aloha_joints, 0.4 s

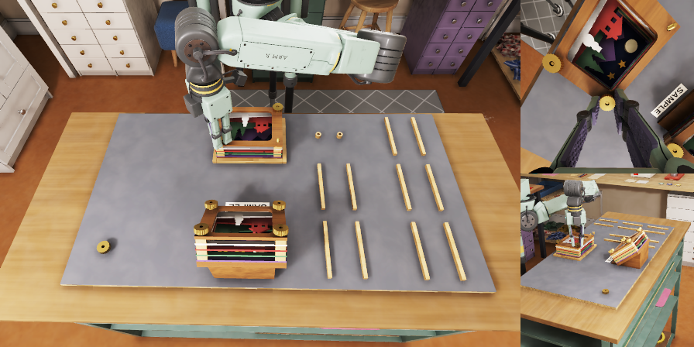R joints -36 104 63 123 63 105 152, 536 -167 957, 0 0 -100, 91 41 0, 23. Torso joints 578. Base. Camera 997 -160 1508, -52 10 -85, 22 98 -2
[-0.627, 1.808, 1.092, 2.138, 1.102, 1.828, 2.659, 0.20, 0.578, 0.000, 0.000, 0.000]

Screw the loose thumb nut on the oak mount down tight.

[-0.605, 1.772, 1.073, 2.140, 1.120, 1.864, 2.837, 0.32, 0.578, 0.000, 0.000, 0.000]
